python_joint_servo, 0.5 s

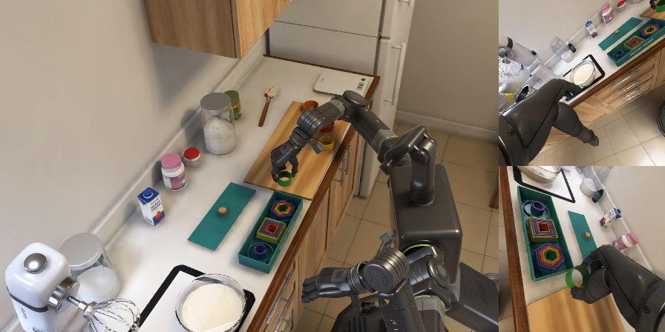R joints 104 62 -69 121 86 -81 35, 448 -207 106, -1 0 -100, 90 43 -1, 30, tips 15 15 124, 15 75 125, 7 45 63, -10 43 56, -22 42 51. L joints 140 79 -66 107 112 -112 20, 302 373 284, 0 0 -100, -94 34 0, 96, tips 15 12 123, 21 -106 124, 4 -106 125, -13 -107 122, -28 -104 102. Torso joints 204. Base. Camera 371 1023 1331, 11 -72 -69, -99 -10 -6
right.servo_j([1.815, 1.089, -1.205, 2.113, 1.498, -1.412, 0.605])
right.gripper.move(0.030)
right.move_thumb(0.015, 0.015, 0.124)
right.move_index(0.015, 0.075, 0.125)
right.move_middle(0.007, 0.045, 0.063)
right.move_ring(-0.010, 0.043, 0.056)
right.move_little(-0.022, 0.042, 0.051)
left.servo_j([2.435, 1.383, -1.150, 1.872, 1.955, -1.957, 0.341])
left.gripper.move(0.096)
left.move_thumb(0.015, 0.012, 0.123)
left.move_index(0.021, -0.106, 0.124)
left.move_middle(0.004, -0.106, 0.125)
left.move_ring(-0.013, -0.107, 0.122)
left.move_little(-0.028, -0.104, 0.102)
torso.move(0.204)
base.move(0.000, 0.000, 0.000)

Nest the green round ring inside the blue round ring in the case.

right.servo_j([1.856, 0.643, -1.290, 1.955, 1.331, -1.456, 0.877])
right.gripper.move(0.015)
right.move_thumb(0.015, 0.031, 0.122)
right.move_index(0.016, 0.061, 0.123)
right.move_ring(-0.010, 0.044, 0.056)
left.servo_j([2.436, 1.382, -1.149, 1.870, 1.956, -1.958, 0.342])
